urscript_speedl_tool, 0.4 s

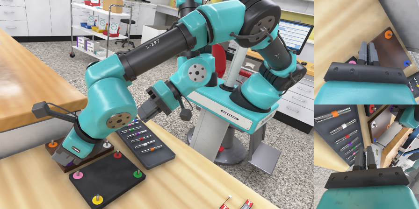R 15 315 511, -67 70 -26, -52 -68 -51, 7. L -158 369 364, -56 83 1, 2 0 100, 5. Camera 403, 8 47 88, 99 -17 0

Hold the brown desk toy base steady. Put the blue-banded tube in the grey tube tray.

speedl(in_tool([0.046, -0.012, -0.010, -0.15, -0.01, -0.70]), a=5) # right
rq_move(254) # right
speedl(in_tool([0.000, 0.000, 0.000, 0.00, 0.00, 0.00]), a=5) # left
rq_move(254) # left
